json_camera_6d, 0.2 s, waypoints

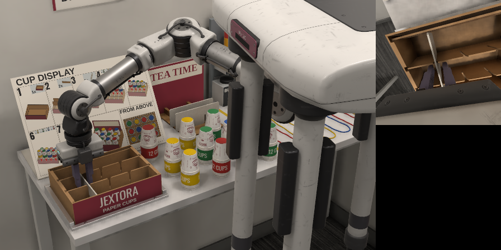R -278 149 1457, 1 88 47, 85 -25 45, 22. Base. Camera 869, -1 -88 -47
{"arm": {"position": [-0.278, 0.149, 1.457], "rotation": [-0.519, -0.394, 0.759, 0.855, -0.251, 0.454], "gripper": 0.022}, "base": [0.000, 0.000, 0.000]}

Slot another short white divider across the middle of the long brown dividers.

{"arm": {"position": [-0.280, 0.148, 1.456], "rotation": [-0.520, -0.392, 0.758, 0.854, -0.257, 0.453], "gripper": 0.022}, "base": [-0.001, 0.000, 0.000]}
